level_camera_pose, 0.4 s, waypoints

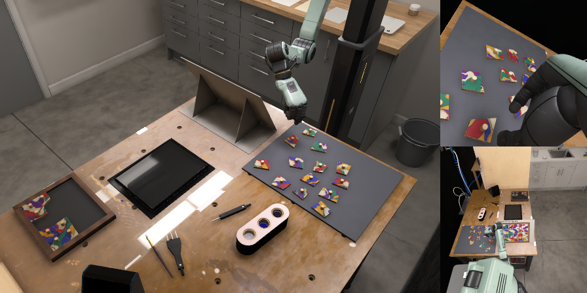R 286 893 1095, 0 100 1, 48 1 -88, 17, tips 19 31 149, 20 82 150, 8 52 89, -13 48 80. Base. Camera 1027, 0 69 72, 100 0 0
R571723524500600501548501412017t500500500i500500500m500500500r500500500 B500500500

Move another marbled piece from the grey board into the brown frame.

R592734491500600500557500418017
